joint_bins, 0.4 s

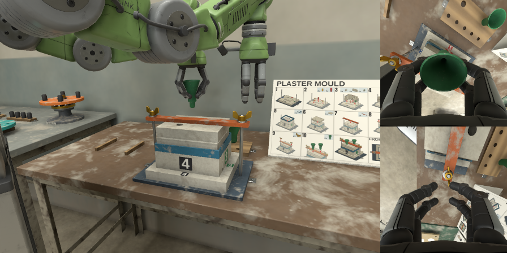R joints -6 -22 85 53 111 158 75, 474 -157 259, 0 -1 -100, 74 67 0, 22, tips 19 -19 147, 18 19 147, -18 19 146, -18 -19 147. L joints -20 -21 78 61 70 -160 -119, 448 62 245, 1 0 -100, 87 -50 1, 26, tips 19 21 146, 18 -21 146, -18 -13 144, -18 12 144. Torso joints 821. Base. Camera -43 -545 371, 59 75 -29, 78 -62 -4

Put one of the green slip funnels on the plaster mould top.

128 129 127 127 128 128 128 44 128 128 128 128 128 128 128 128 128 128 128 128 86 79 142 165 137 119 105 22 128 128 128 128 128 128 128 128 128 128 128 128 128 128 128 128
